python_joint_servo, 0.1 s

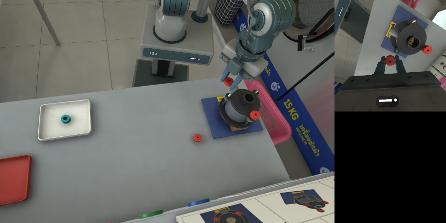R joints -5 13 22 103 -5 65 -108, 473 183 996, 1 0 -100, 69 73 1, 27. Torso joints 416. Camera 844 -38 1463, -46 7 -88, -6 99 11
arm.servo_j([-0.089, 0.220, 0.383, 1.791, -0.091, 1.137, -1.883])
arm.gripper.move(0.027)
torso.move(0.416)

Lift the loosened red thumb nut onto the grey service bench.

arm.servo_j([-0.083, 0.210, 0.299, 1.858, -0.074, 1.075, -1.515])
arm.gripper.move(0.000)
